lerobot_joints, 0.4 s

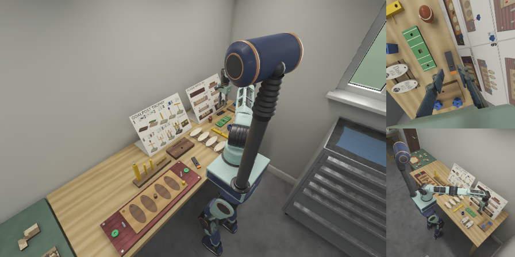R joints 65 67 39 50 -38 72 -118, 464 -514 101, 1 -1 -100, 99 -11 1, 42. Torso joints 434. Base. Camera -229 624 942, 51 -56 -65, -74 -67 0
{"j1.pos": 65.3, "j2.pos": 67.4, "j3.pos": 39.4, "j4.pos": 50.4, "j5.pos": -38.2, "j6.pos": 71.7, "j7.pos": -117.9, "grip.pos": 30, "t1.pos": 433.9, "forward.pos": 0.0, "left.pos": 0.0, "turn_left.pos": 0.0}

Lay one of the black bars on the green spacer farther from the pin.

{"j1.pos": 64.7, "j2.pos": 70.4, "j3.pos": 38.1, "j4.pos": 50.5, "j5.pos": -38.7, "j6.pos": 68.5, "j7.pos": -117.5, "grip.pos": 30, "t1.pos": 433.9, "forward.pos": 0.0, "left.pos": -0.2, "turn_left.pos": 0.0}
